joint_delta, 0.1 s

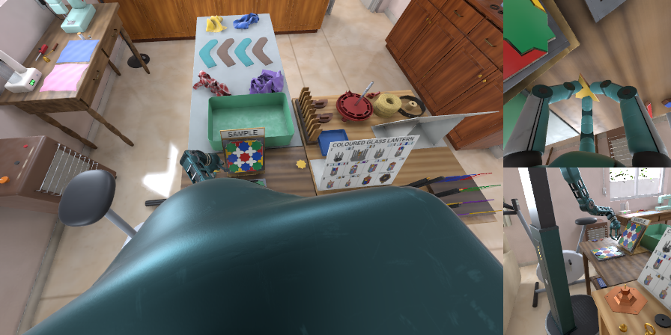R joints -12 21 58 -41 -82 -79, 498 18 51, 4 0 -100, -17 99 0, 16, tips 0 -19 151, 13 7 150, -14 8 151. Torso joints 797. Base. Camera 84 -24 909, 37 -16 -91, -40 -92 0

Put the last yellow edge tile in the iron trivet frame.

R495472564526395608485t500507498i494496497m509495497 B500500500
